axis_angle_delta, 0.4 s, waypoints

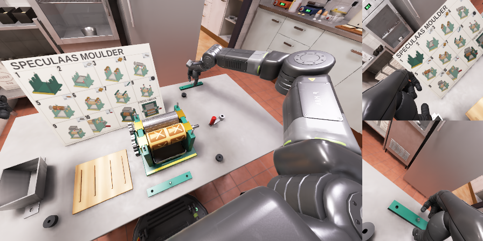R 664 -366 832, -1 0 -100, 100 3 -1, 24, tips 15 20 124, 15 74 125, 6 44 74, -10 40 66, -22 39 59. L 438 263 1013, 0 0 -100, -98 19 0, 17, tips 17 -24 106, 17 -69 107, 6 -44 74, -10 -40 66, -21 -40 59. Base. Camera 140 -33 1266, 53 -29 -80, -40 -91 6

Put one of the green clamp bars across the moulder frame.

right position: 0.1 0.0 -1.7; rotation: 0.15 -0.77 0.62 0.1; gripper: 1.7; thumb: 0.0 0.3 0.0; index: 0.0 -0.2 0.0; middle: -0.1 -0.1 0.0; ring: 0.0 0.0 -0.1; little: 0.1 0.0 0.0
left position: 0.0 0.0 0.0; gripper: 1.8; thumb: 0.0 0.0 0.0; index: 0.0 0.0 0.0; middle: 0.0 0.0 0.0; ring: 0.0 0.0 0.0; little: -0.1 0.0 -0.1
base: 0.0 0.0 0.0
